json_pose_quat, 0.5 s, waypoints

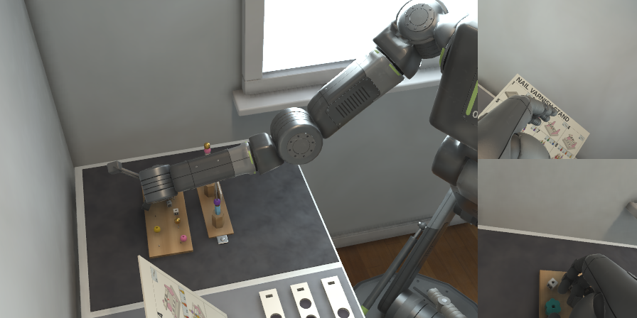R 462 -594 20, 17 -26 -95, -83 -55 0, 14, tips 17 26 107, 17 68 108, 6 43 74, -10 40 66, -22 39 60. L 511 106 386, -5 -98 -17, -100 5 1, 96, tips 15 12 123, 21 -106 124, 4 -106 125, -13 -107 122, -28 -104 102. Base. Camera 944 234 1088, -48 -51 -71, -73 69 0
{"right": {"position": [0.462, -0.594, 0.020], "rotation": [0.076, 0.870, -0.467, 0.138], "gripper": 0.014, "thumb": [0.017, 0.026, 0.107], "index": [0.017, 0.068, 0.108], "middle": [0.006, 0.043, 0.074], "ring": [-0.010, 0.040, 0.066], "little": [-0.022, 0.039, 0.060]}, "left": {"position": [0.511, 0.106, 0.386], "rotation": [0.469, 0.530, -0.553, 0.439], "gripper": 0.096, "thumb": [0.015, 0.012, 0.123], "index": [0.021, -0.106, 0.124], "middle": [0.004, -0.106, 0.125], "ring": [-0.013, -0.107, 0.122], "little": [-0.028, -0.104, 0.102]}, "base": [0.000, 0.000, 0.000]}

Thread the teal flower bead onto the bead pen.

{"right": {"position": [0.462, -0.595, 0.005], "rotation": [0.073, 0.873, -0.463, 0.136], "gripper": 0.015, "thumb": [0.018, 0.025, 0.107], "little": [-0.021, 0.039, 0.059]}, "left": {"position": [0.511, 0.105, 0.386], "rotation": [0.467, 0.531, -0.555, 0.438]}}
